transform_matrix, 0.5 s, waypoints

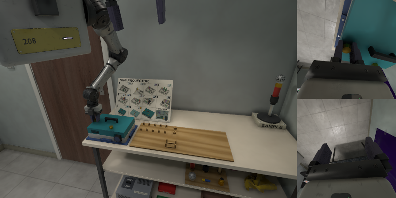R 437 50 651, 5 14 -99, 91 40 11, 94. L -139 239 99, 0 0 -100, 86 52 0, 22. Base. Camera 702 -264 640, -56 72 -41, 80 60 -4
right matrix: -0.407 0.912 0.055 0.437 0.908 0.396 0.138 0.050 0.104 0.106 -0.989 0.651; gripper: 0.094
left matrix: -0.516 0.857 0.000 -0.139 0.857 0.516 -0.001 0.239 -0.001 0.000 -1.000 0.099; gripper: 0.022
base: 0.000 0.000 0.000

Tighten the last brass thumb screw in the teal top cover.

right matrix: -0.407 0.912 0.054 0.437 0.907 0.397 0.139 0.051 0.105 0.106 -0.989 0.651
left matrix: 0.500 0.866 -0.001 -0.139 0.866 -0.500 -0.001 0.240 -0.001 0.000 -1.000 0.099; gripper: 0.016
